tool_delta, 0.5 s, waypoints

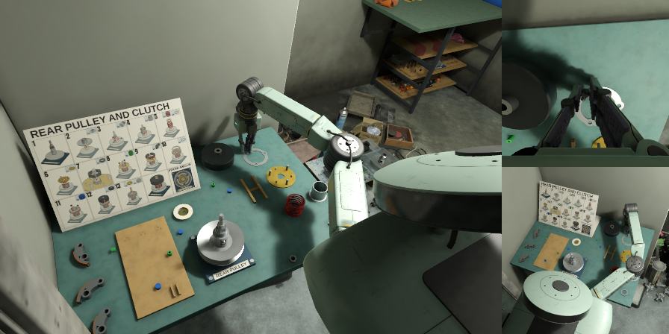R 39 827 928, 0 100 -1, 92 0 40, 14. Base. Camera 1699, 5 71 71, 100 -7 0

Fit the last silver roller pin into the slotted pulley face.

R500500500500500500493
